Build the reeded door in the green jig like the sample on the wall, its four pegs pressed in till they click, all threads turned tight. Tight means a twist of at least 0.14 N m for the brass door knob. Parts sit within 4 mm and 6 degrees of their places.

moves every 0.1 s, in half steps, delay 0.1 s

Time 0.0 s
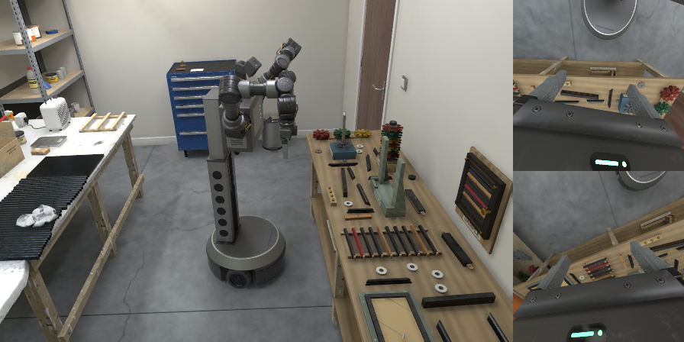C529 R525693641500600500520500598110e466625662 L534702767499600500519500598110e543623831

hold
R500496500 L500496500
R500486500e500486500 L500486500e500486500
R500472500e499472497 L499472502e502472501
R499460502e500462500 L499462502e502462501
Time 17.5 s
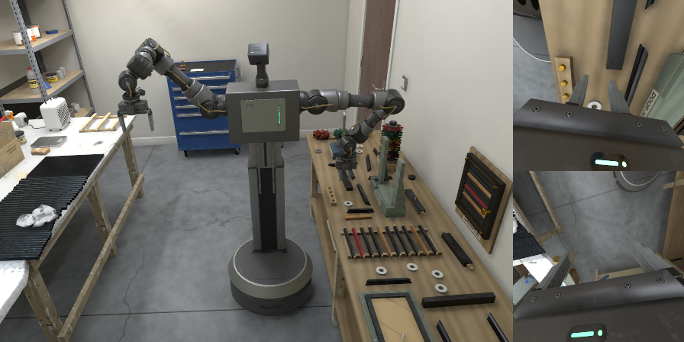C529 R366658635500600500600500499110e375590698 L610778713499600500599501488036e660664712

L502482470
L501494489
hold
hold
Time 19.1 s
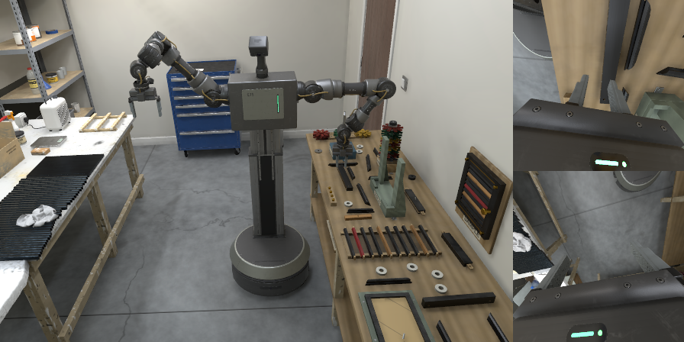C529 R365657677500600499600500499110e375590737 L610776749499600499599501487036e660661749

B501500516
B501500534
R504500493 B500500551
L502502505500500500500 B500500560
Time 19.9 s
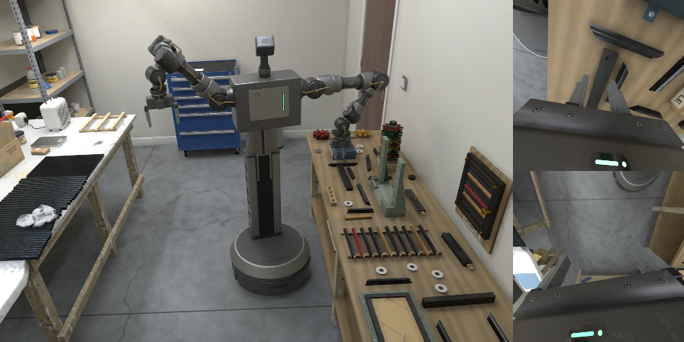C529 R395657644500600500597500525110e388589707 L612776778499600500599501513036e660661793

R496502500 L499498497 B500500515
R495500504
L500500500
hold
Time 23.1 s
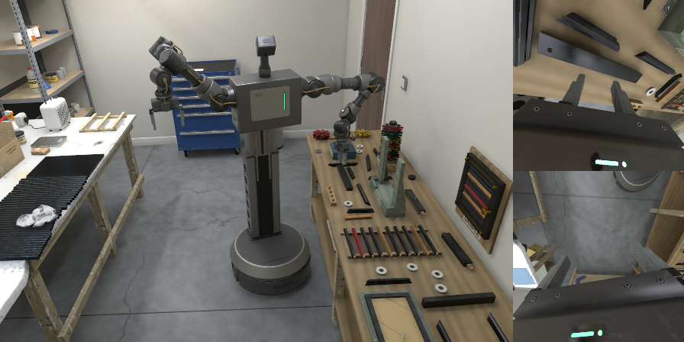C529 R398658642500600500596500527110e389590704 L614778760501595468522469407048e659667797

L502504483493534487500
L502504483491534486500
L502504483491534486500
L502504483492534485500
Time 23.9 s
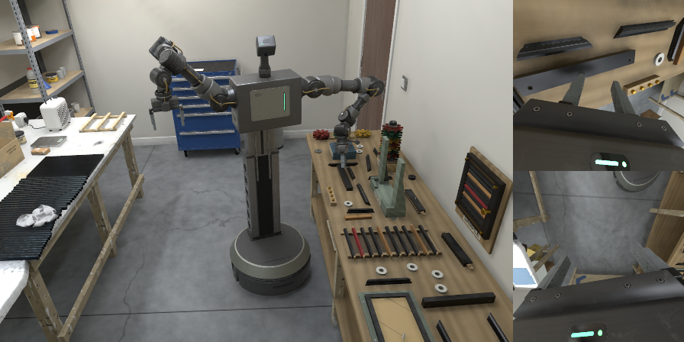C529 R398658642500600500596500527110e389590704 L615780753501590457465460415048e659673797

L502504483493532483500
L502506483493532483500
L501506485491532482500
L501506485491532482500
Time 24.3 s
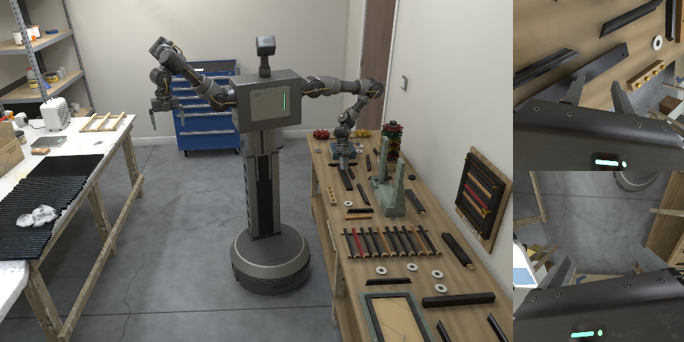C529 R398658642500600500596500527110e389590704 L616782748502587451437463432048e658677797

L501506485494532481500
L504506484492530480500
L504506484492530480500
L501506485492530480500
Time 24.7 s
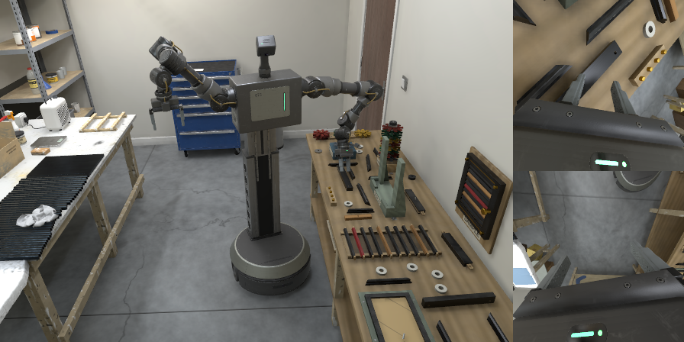C529 R398658642500600500596500527110e389590704 L616783745502584446418470451048e657680797

L503508486493530478500
L503508486493530478500
L502508488493530478500
L502510488491530477500
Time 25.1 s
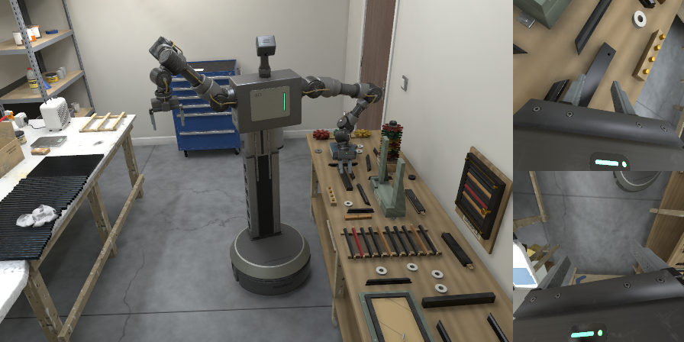C529 R398658642500600500596500527110e389590704 L617785742502581441405483473048e657684797

L502510488491528477500
L503510490493526478500
L504508493495520484500
L502506496498514487500
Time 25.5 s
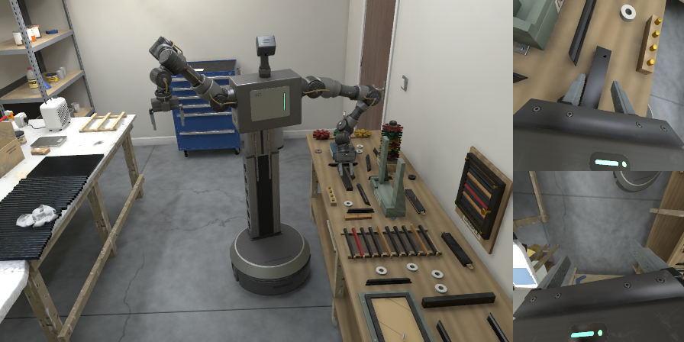C529 R398658642500600500596500527110e389590704 L617787740502577436400497493048e656687797

Le502504492
hold
L501500498500500500500
hold
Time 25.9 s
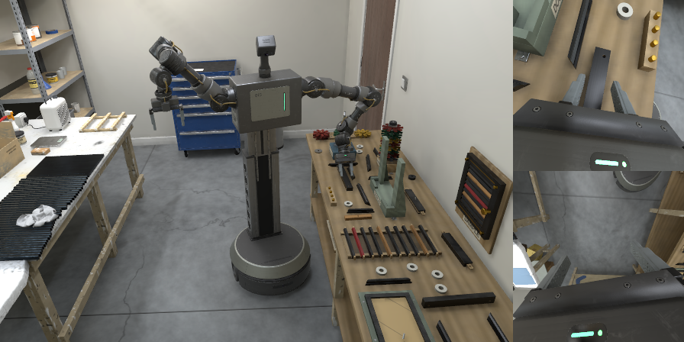C529 R398658641500600500596500527110e389590704 L618787739503577436400500496048e656688796

hold
L499512506
L499524511
L500532509
L500532504
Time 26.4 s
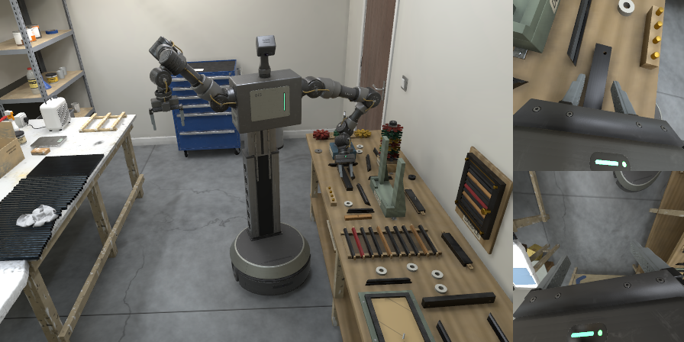C529 R398658642500600500596500527110e389590704 L617790741503577436400500496048e655690796

L500530500
L500526500
L500516500
hold
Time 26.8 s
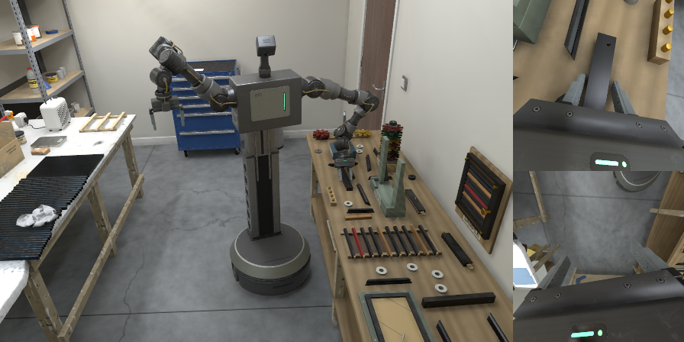C529 R398658642500600500596500527110e389590704 L617797741502577436400500496048e653695795

hold
L500498500500500500460
L500498500500500500460
L500500500500500500460
L500500500500500500460
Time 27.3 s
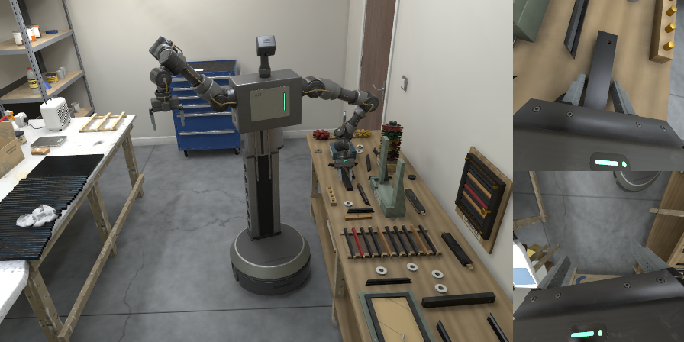C529 R398658642500600500596500527110e389590704 L617797741502577436400500496037e653695795

L500500500500500500490
L500500500500500500490
L500496500500500500490
L500480500
L500460500
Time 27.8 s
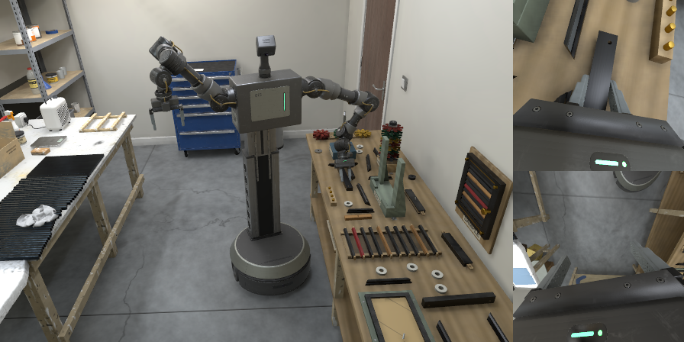C529 R398658642500600500596500527110e389590704 L617797741502577436400500496036e653695795

L500454500
L500458500
L500476500
L500492500
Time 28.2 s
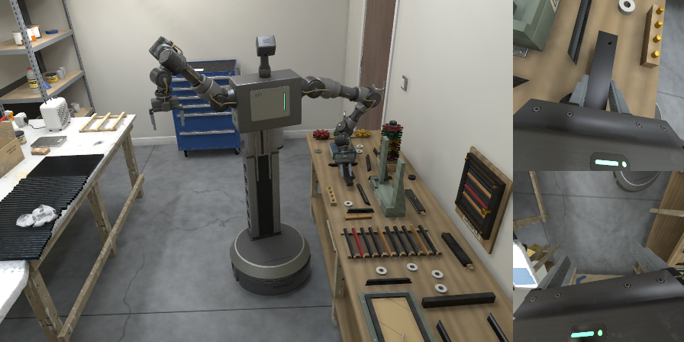C529 R398658642500600500596500527110e389590704 L617787741503577436400500496036e656688796

hold
hold
L498480483495500509500
L493456465493498517500
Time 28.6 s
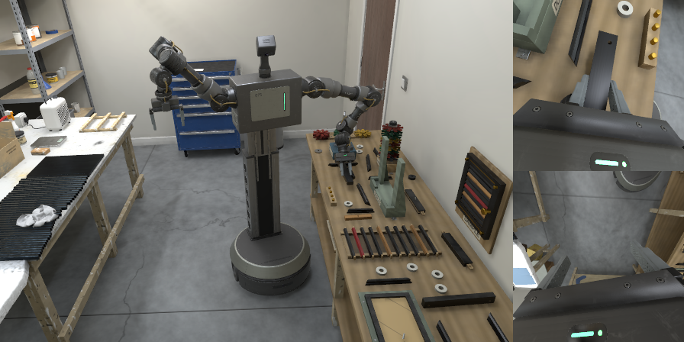C529 R398658642500600500596500527110e389590704 L617787741502577436400499496036e656686796

L494434452492496525500
L495418445489496530500
L498406447489498535500
L502402454488498536500
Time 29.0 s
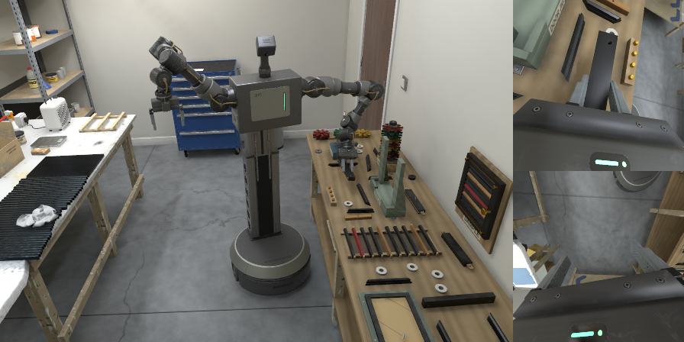C529 R398658641500600500596500527110e389590704 L616771730489571430402479494036e659671796

L505400460490498536500
L508400463490498536500
L512400464492500537500
L516400465492500537500
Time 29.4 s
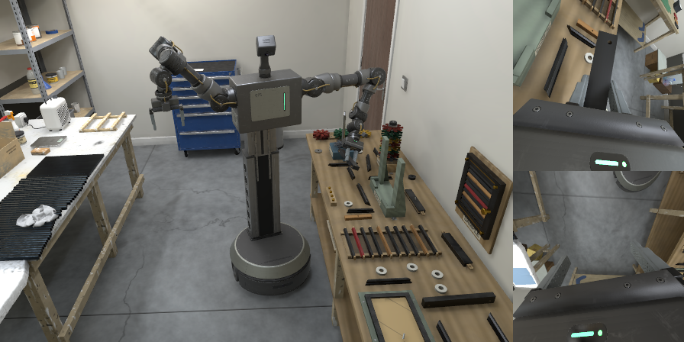C529 R398658642500600500596500527110e389590704 L617749721472560425412452495036e658652798

L521400468495500536500
L526400468495502536500
L531404467495504536500e484460521
L536408465497502537500e488478519
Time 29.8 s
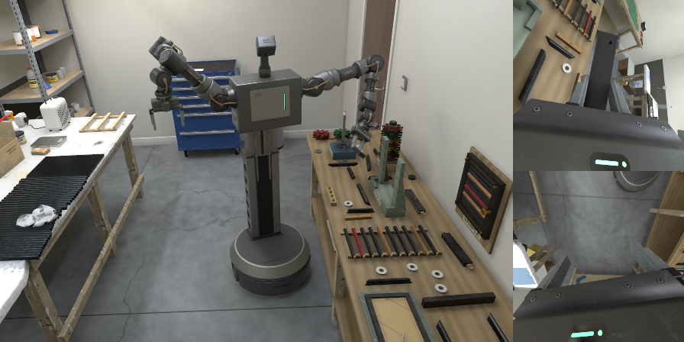C529 R398658641500600500596500527110e389590704 L622730714459549423426433497036e656641800

L544412462498504538500
L551420459498504538500
L561430453498506538500
L567442449499506536500
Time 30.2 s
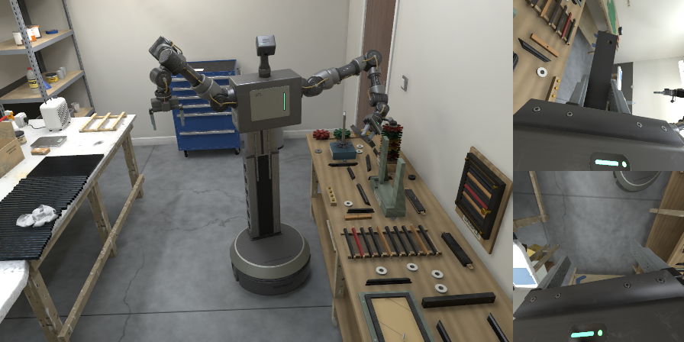C529 R398658642500600500596500527110e389589704 L633709705443532424451413500036e655641802

L573460446501506537500
L575478442501508537500
L577496439502510535500
L574510440503510533500
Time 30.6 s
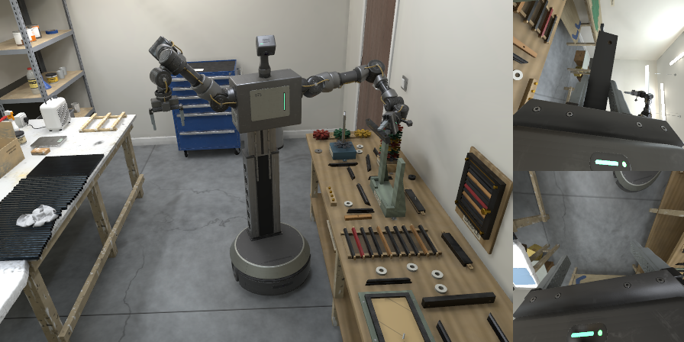C529 R398658642500600500596500527110e389589704 L649701693431516429476403502036e660662793

L565524444504510531500
L551534450504508527500
L522538466502504517500
L497536485501502507500
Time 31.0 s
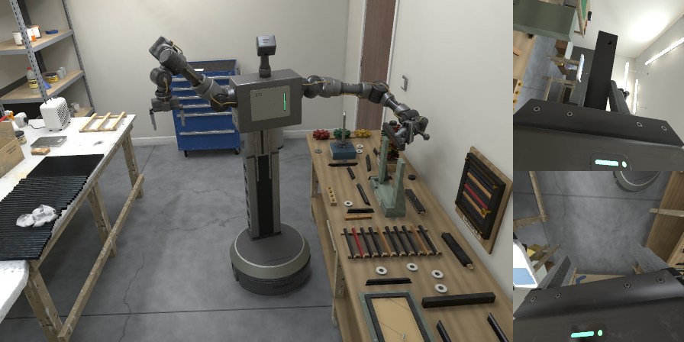C529 R398658641500600500596500527110e389589704 L663707681424502435498400500036e661681776

L490522497501500503500
L493508501
hold
hold
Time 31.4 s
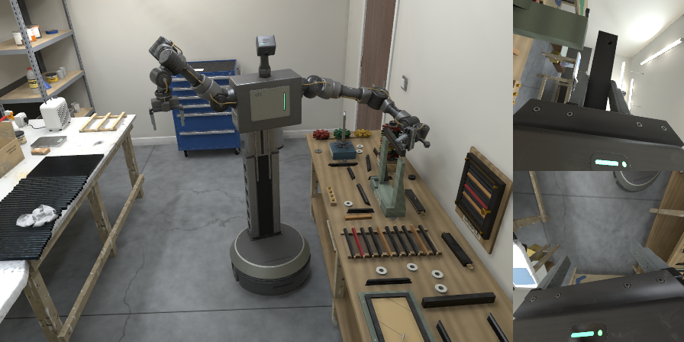C529 R398658642500600500596500527110e389589704 L661711680424500435500400500036e660683775

hold
L501512498
L500522500
L500522500
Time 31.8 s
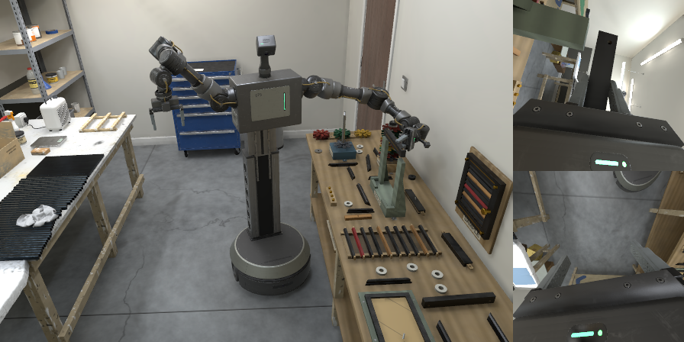C529 R398658641500600500596500527110e389589704 L661713680424500435500400500036e660685774

L500518500
hold
L500502500
hold
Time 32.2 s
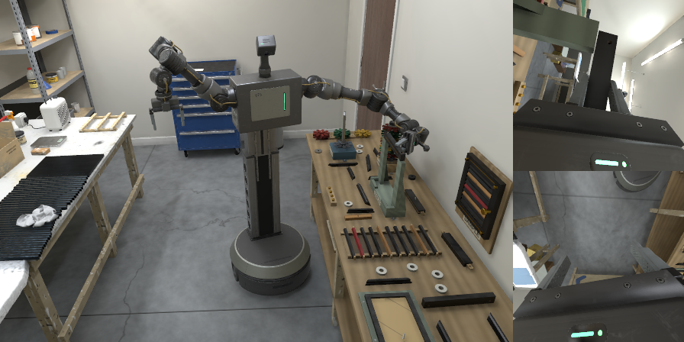C529 R398658641500600500596500527110e389589704 L662716680424500435500400499036e660686773

hold
L500500500500502500512
L500500500
L498498499500500500500
hold
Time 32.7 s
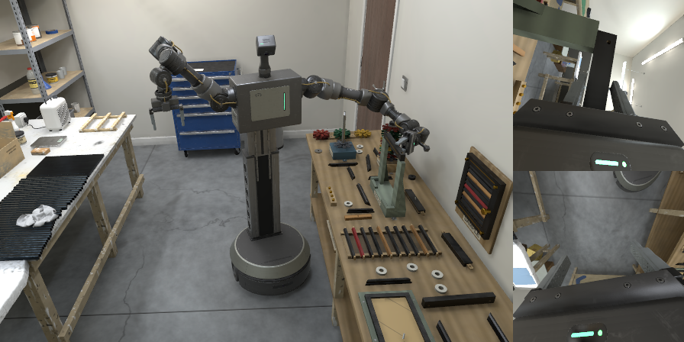C529 R398658641500600500596500527110e389589704 L661716680424500435500400499048e660686772

L512498502
L535498502
L548492498
L551480493
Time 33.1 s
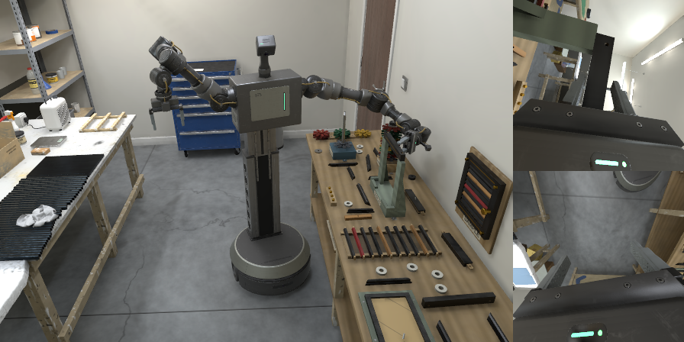C529 R398658642500600500596500527110e389589704 L666715680424500435500400499048e659687768

L539456491
L517424489
L500404496
L491396504500498500500
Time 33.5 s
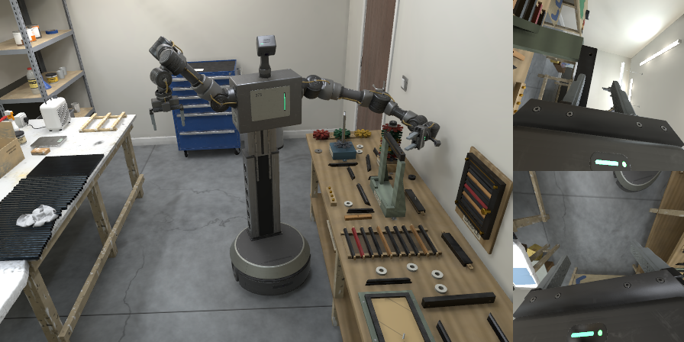C529 R398658641500600500596500527110e389589704 L673703678424500435500400499048e661680766

L484400521
L477410540
L473434547
L475462548
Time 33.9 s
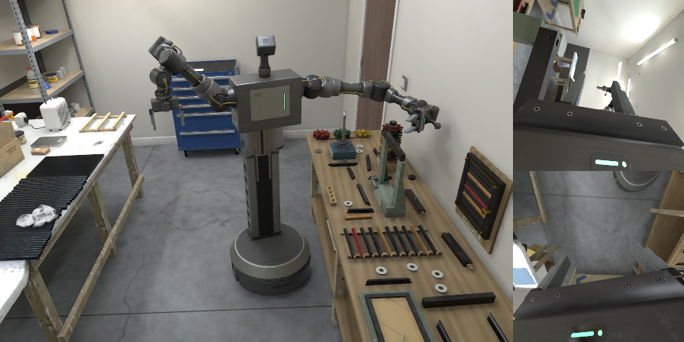C529 R398658641500600500596500527110e389589704 L669683684425500434500400499048e662670781

L477478544
L476484542
L468490549
L457496561e494460529
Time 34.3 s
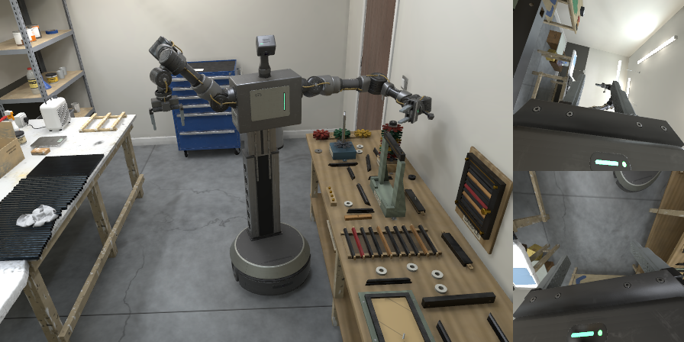C529 R398658642500600500596500527110e389589704 L664678692425501434500400499048e661666789

L452500561e493452530
L453498552
L465502529
L484502510
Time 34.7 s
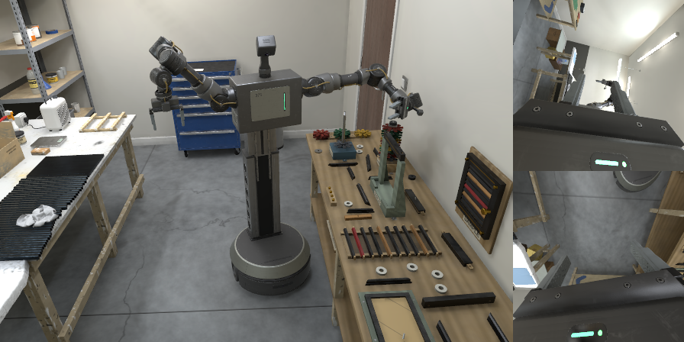C529 R398658642500600500596500527110e389590704 L654677705425501434500400499048e659653796

hold
hold
hold
hold
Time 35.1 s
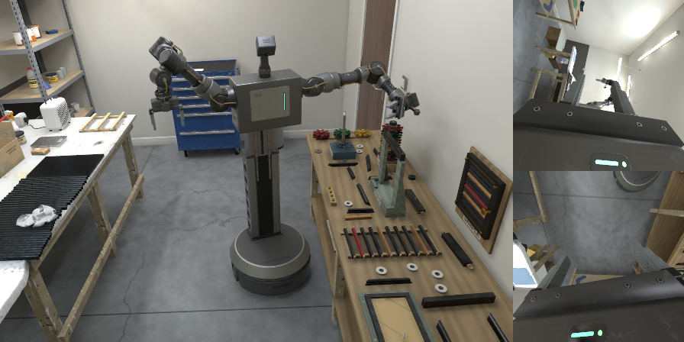C529 R398658641500600500596500527110e389590704 L653678705424500435500400499048e659653796

hold
L499500502
L499500502
hold
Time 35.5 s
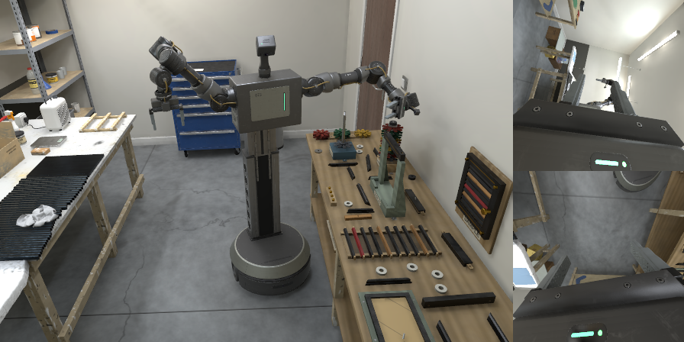C529 R398658642500600500596500527110e389590704 L653678705424500435500400499048e659653796

L500500500
hold
B500500499
B500500491
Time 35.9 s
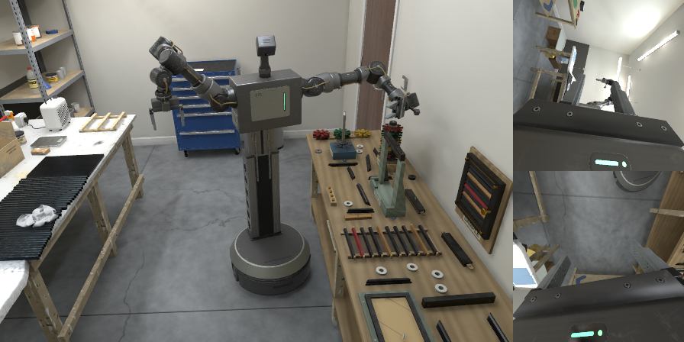C529 R398658642500600500596500527110e389590704 L653678705424500435500400499048e659653796

B500500475
R497500501 L499500497 B500500457
L495498497 B500500445
R493502501 L493498496 B500500441
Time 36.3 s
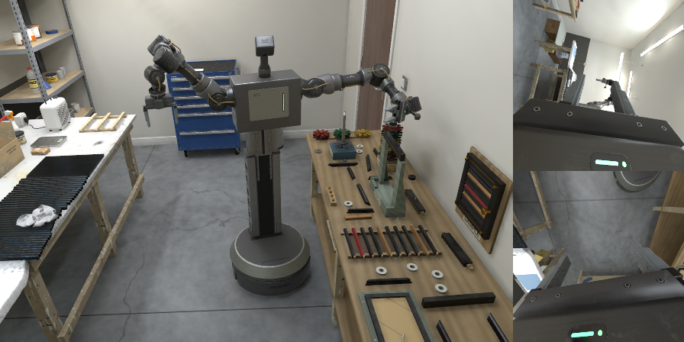C529 R384657654500600500599500516110e383590718 L644678688417500444500400499048e661653777

B500500441
B500500449
B500500462
R504498500 L505500503 B500500481
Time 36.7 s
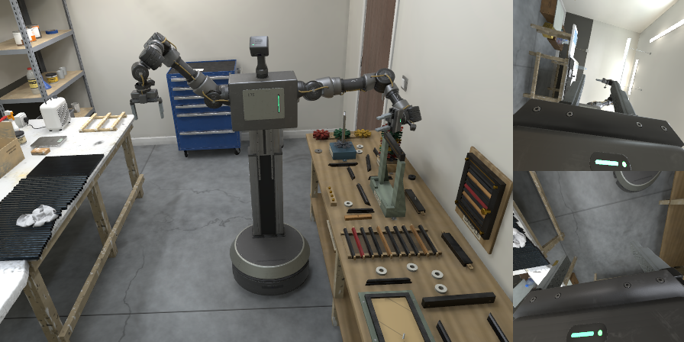C529 R366658674500600500600500501110e376590737 L629677666409500458500400499048e660653752

R505498498 B503500495
L505502503 B512500502
L503502499 B523500502
R499504488 B534500502
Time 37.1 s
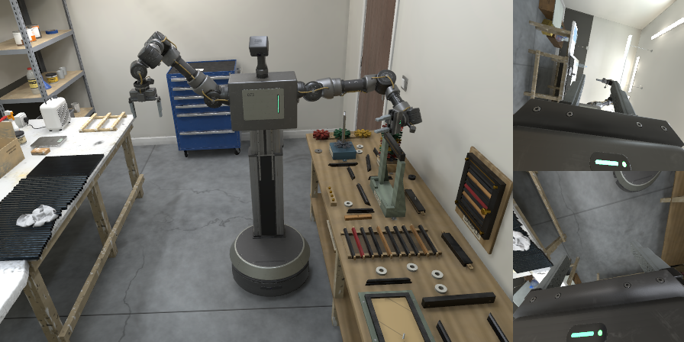C529 R367657672500600499600500500110e376590733 L629677663409500458500400500048e660653746

B544500501
B553500502
B558500502
B562500502
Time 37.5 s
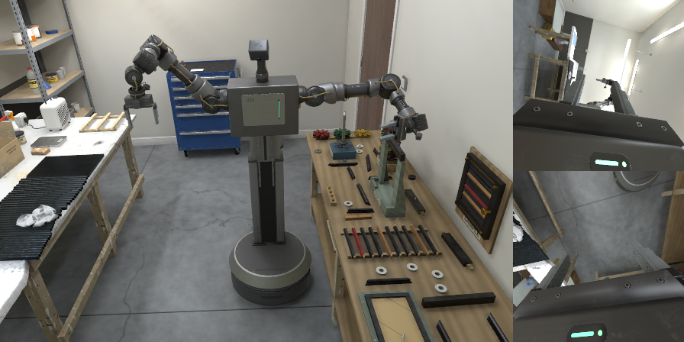C529 R367658647500600500600500500110e376590710 L629677639409500458500400499048e660653725

B564500502
B564500502
B562500502
B558500502
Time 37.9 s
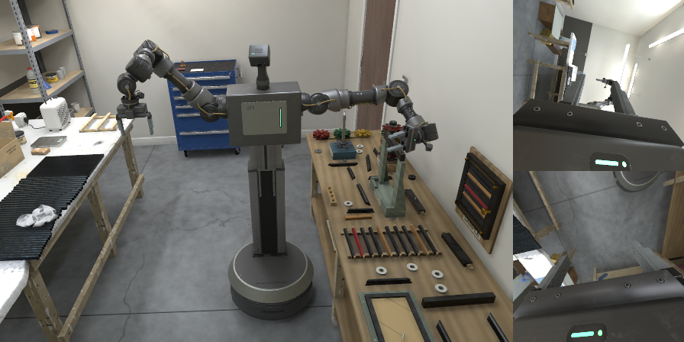C529 R368658618500600500600500501110e376590681 L630678612410500457500400499048e661653697

B552500502
B543500502
B533500502
B523500501
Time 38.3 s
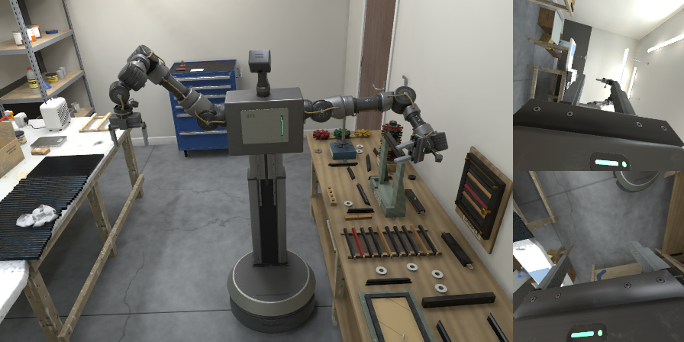C529 R368658598500600500600500501110e377590664 L631678593410501457500400499048e661653682

B512500500
hold
hold
hold
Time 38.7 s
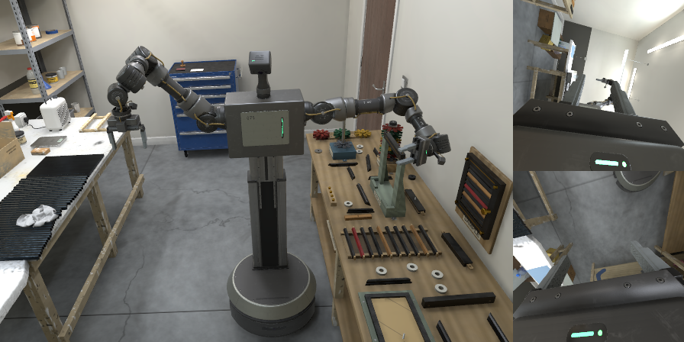C529 R368658594500600500600500501110e377590657 L631678590410500457500400499048e661653676

hold
hold
hold
R500500500
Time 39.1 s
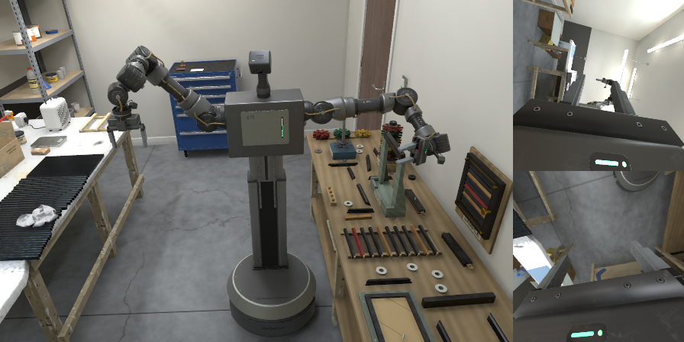C529 R368658594500600500600500501110e377590658 L631678590410500457500400499048e661653676

hold
hold
L500500504501500498500
L501504519502500492500
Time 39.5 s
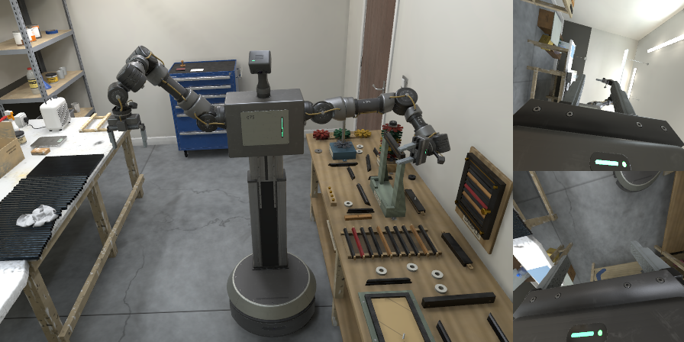C529 R368658595500600500600500501110e377590658 L631678590410501457499400499048e661653676

L505508539502500483500
L508510563504500475500
L510512580505502469497
L512512585507502465500
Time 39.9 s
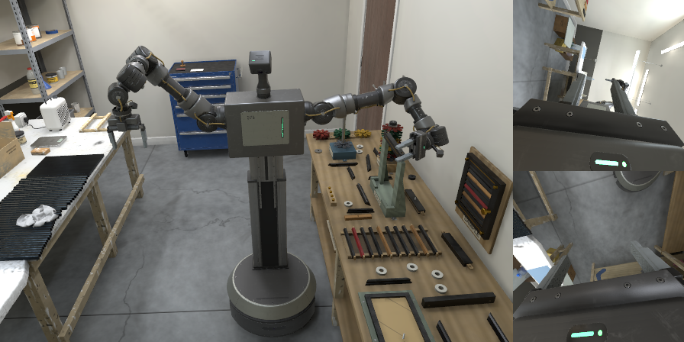C529 R369658595500600500600500501110e377590658 L633680603412518457482402496045e658636681

L512514585507504465500
L514514586508506463500e454398505
L516512585508506463500e449402498
L515510587507504465500e445408480
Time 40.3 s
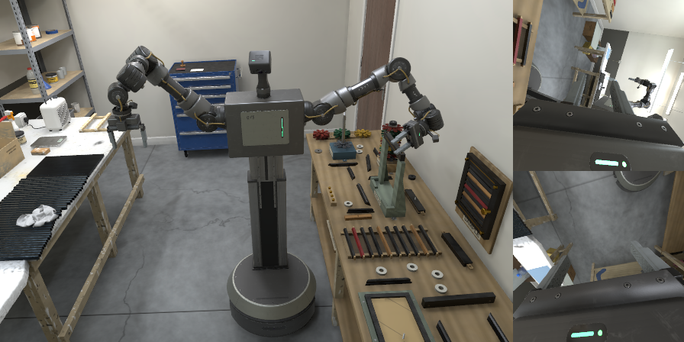C529 R368658595500600500600500501110e377590658 L636683622419543461456410492045e648613682

L517510588507506465496
L519510589510508464500
L520510587510506464494
L520512587510506464500
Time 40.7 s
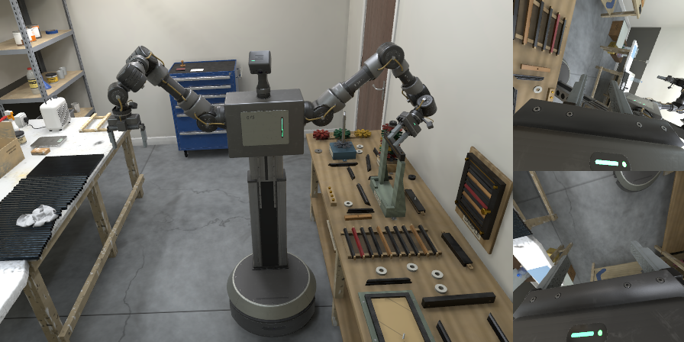C529 R368658595500600500600500501110e377590658 L640685641432565466434426490039e636597673

L523512586510508467500
L524512587510510467500
L528516589511510465500e480494431
L529520587511508465500e491506435
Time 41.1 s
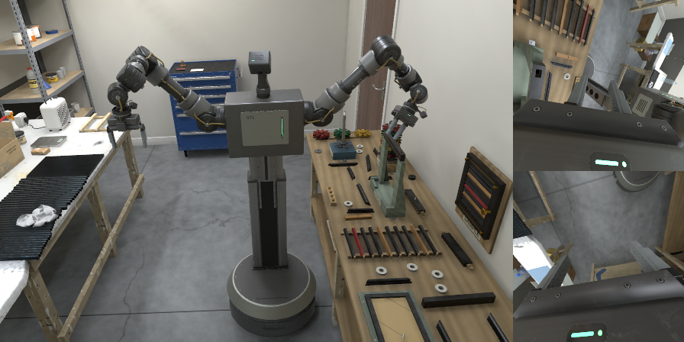C529 R368658595500600500600500501110e377590658 L646687660449583475417446490039e629592659

L531524584510508467500
L532530582513510466500
L532534582515510467500
L534540578514510469500
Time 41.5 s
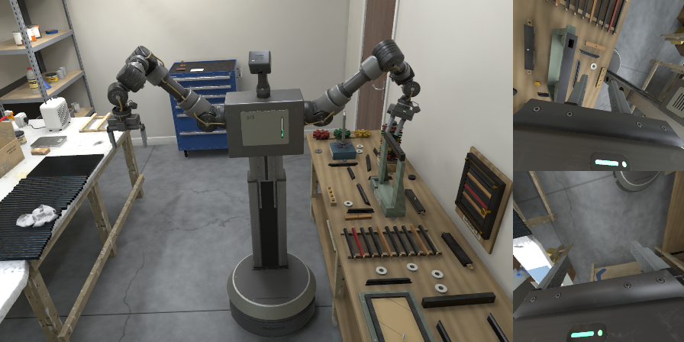C529 R368658595500600500600500501110e377590658 L651692676468593484406466492039e629594651

L534546574514510469500
L532550569514508469500e532538487
L531550561513508471500e531538493
L525540547510508476500e525530500
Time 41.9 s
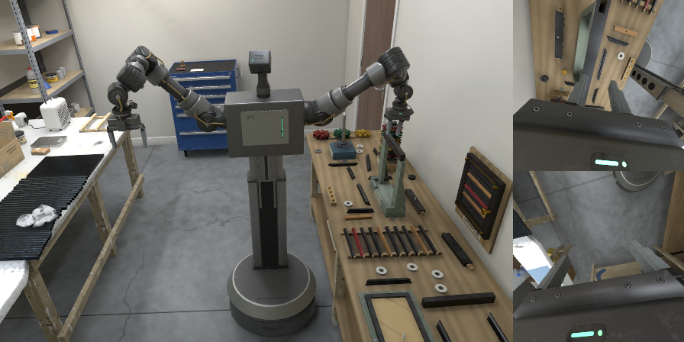C529 R368658595500600500600500501110e377590658 L660704693493600496400492497039e636603648

L516528531508504484500
L508514515505502491500
hold
hold
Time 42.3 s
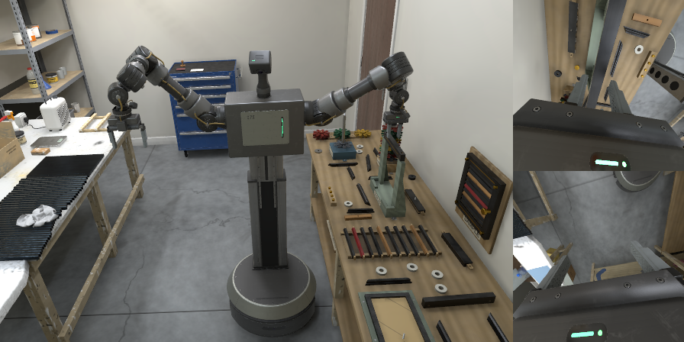C529 R368658595500600500600500501110e377590658 L662707697500600500400500500039e639606648

hold
hold
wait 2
L501502498
hold
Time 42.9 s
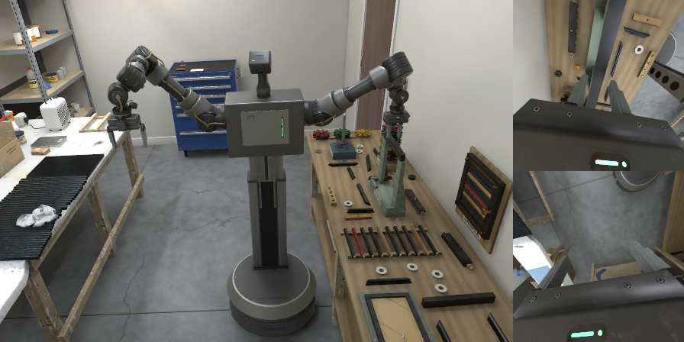C529 R368658595500600500600500501110e377590658 L662707697500600500400500499039e638606648

hold
hold
L501512498
L501526498
L500532500
